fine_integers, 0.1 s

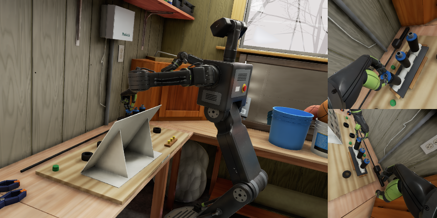R 516 -126 331, 0 0 -100, 55 84 1, 35, tips 15 22 124, 24 72 126, 6 72 126, -10 40 66, -22 39 60. L 479 246 201, 0 0 -100, -98 20 0, 16, tips 15 -31 124, 23 -62 125, 6 -63 125, -10 -40 65, -21 -39 59. Base. Camera -573 1315 584, 58 -78 -24, -78 -62 12
51604,-12597,33084,8964,30087,83,3454,1492,2217,12432,2413,7153,12557,624,7190,12574,-995,4023,6593,-2165,3873,5963,47893,24610,20142,19814,-24348,68,1613,1484,-3149,12420,2329,-6227,12509,614,-6297,12491,-958,-4006,6528,-2146,-3892,5885,0,0,0

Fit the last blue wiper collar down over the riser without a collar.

51647,-12551,33063,8965,30097,93,3438,1503,2211,12433,2410,7158,12555,620,7231,12574,-998,4038,6559,-2106,3947,5890,47789,24713,18942,19807,-24323,23,1997,1509,-2856,12487,2323,-6359,12555,615,-6400,12519,-963,-4018,6573,-2135,-3898,5941,0,0,-1
